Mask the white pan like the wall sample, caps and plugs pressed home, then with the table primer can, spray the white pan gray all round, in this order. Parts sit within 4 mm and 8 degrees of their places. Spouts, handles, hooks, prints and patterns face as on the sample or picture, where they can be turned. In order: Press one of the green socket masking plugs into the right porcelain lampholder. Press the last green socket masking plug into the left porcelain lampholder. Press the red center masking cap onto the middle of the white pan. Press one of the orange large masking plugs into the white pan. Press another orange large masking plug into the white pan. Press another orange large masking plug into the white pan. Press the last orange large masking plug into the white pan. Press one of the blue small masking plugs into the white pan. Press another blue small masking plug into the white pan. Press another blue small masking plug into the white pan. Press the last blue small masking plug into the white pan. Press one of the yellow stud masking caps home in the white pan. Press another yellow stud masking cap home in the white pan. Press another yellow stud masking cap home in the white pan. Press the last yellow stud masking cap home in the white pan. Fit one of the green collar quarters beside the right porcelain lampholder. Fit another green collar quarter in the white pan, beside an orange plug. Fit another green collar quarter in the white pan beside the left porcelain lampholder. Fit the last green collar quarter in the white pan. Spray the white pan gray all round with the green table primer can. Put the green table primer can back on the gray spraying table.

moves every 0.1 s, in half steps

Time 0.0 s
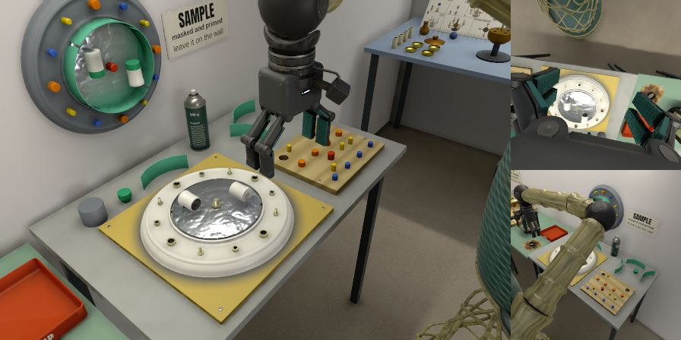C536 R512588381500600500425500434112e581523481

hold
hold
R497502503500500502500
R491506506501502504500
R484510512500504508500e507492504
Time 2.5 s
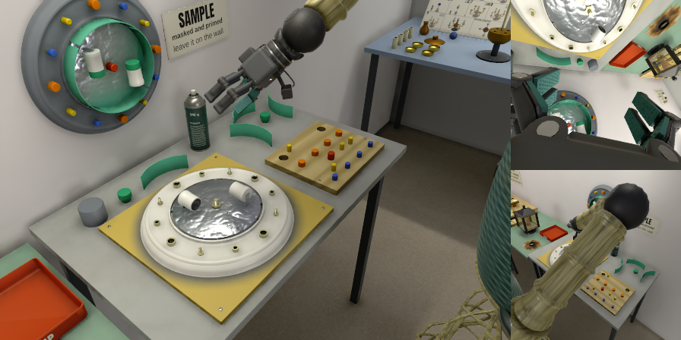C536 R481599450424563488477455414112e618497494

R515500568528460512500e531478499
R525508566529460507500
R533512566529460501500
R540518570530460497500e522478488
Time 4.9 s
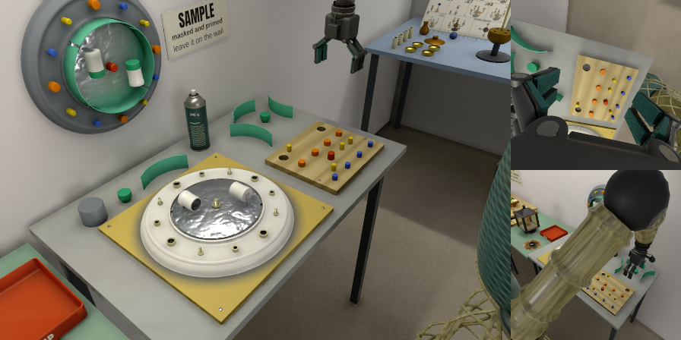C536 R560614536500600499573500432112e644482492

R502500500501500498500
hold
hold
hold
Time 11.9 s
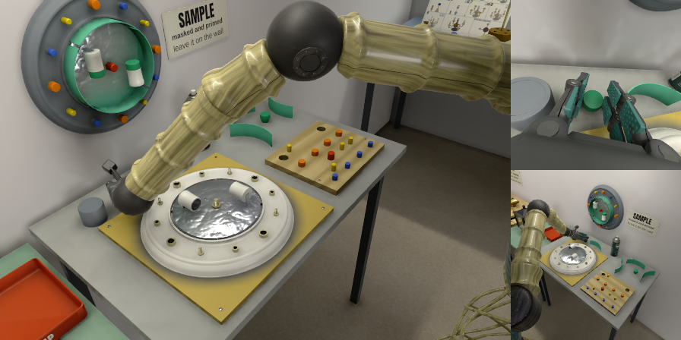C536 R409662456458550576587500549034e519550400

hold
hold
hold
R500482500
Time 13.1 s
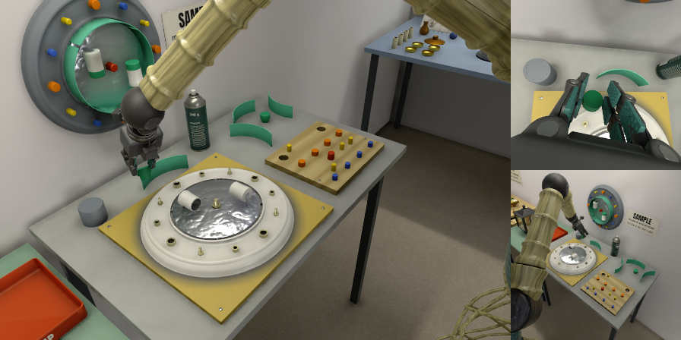C536 R428638455472588539581499559034e535513430

R585480493449486461500e554468641
R587492493451486461500e547496645
R582496492453488460500e541522646
R585498493453488460500
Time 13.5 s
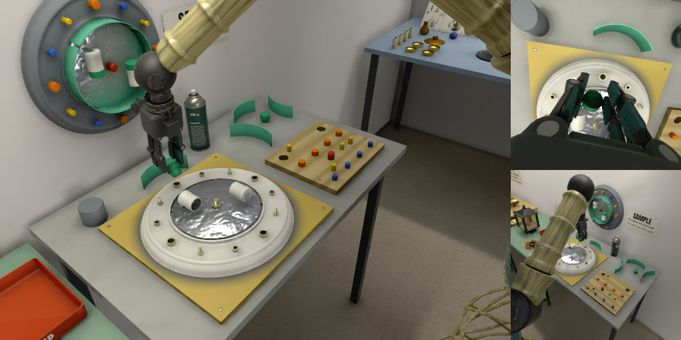C536 R446637453496600505574499567034e545510459

R587500493454486458500
R589504494456486455500
R587506493456486455500e514570589
R581510494464488462500e512564573
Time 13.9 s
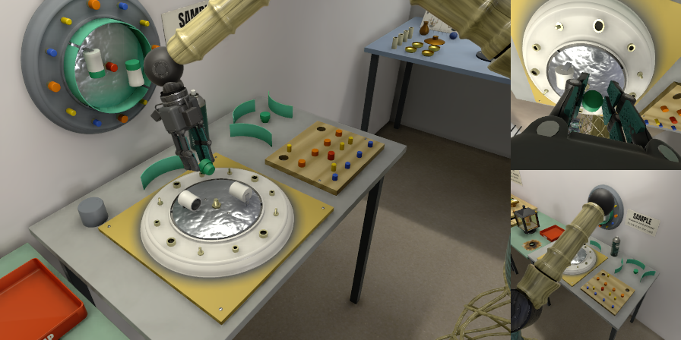C536 R464638452527593475567500575034e551522481

R573512496474492469500e511548553
R549508496485496481500e507528529
R520502497494498491500e500512510
Re498504500
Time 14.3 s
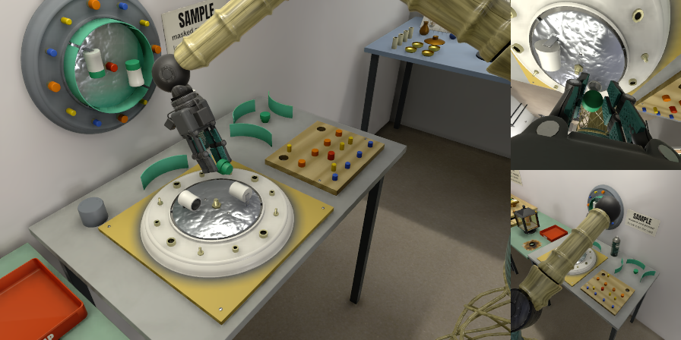C536 R473639452538587468565500576034e553528488

hold
hold
hold
R502520501
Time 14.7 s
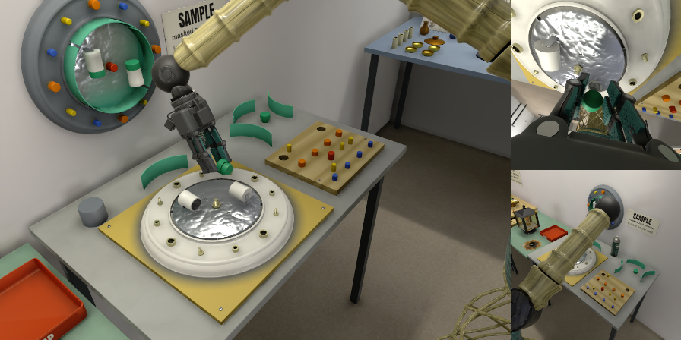C536 R473640452538587468564500576034e553528488

R503540505
R501550506
R500546502
R501536498
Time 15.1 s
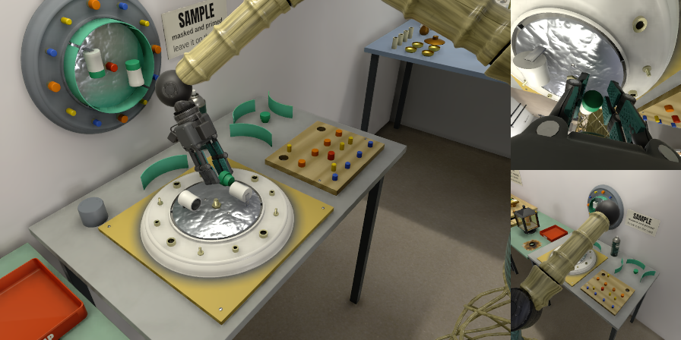C536 R473650453539586468564500576034e550533489

R503524495
R505514495
R505508497
R505502497
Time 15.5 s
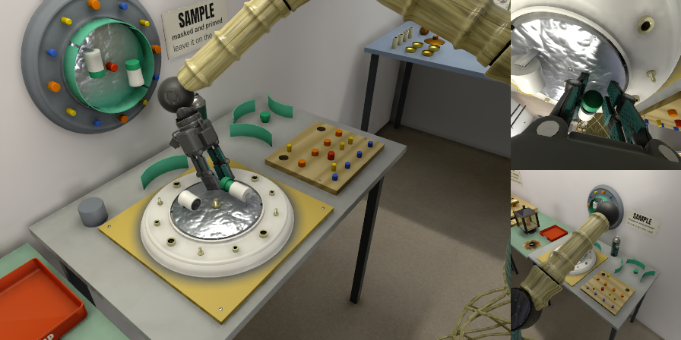C536 R474653452538587468564500576034e549535489

R507500494
R508498492
R508498492
R505500495
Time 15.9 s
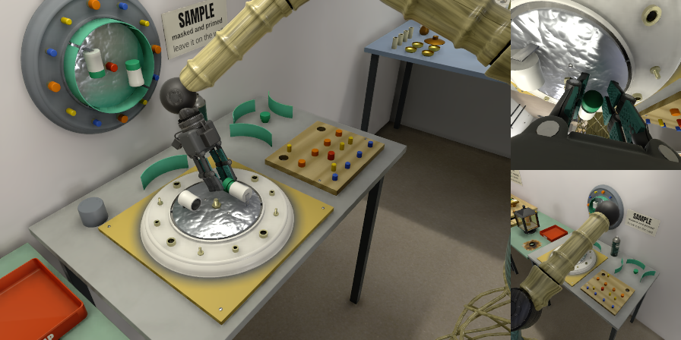C536 R475653451538587468564500576034e550534489

R501500498
hold
hold
R505498495
R510500491
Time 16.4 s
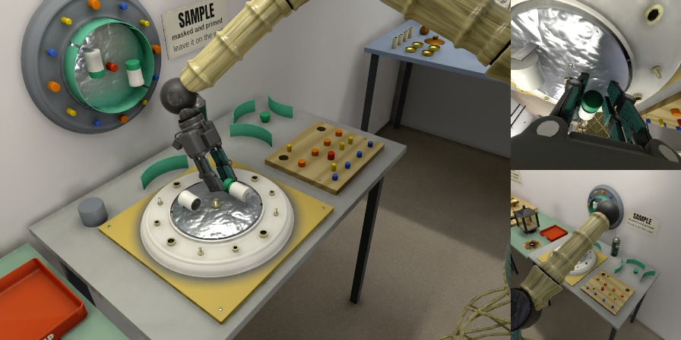C536 R476653450538587468564500576034e550534489

R514500488
R514498488
R514498488
R519500485
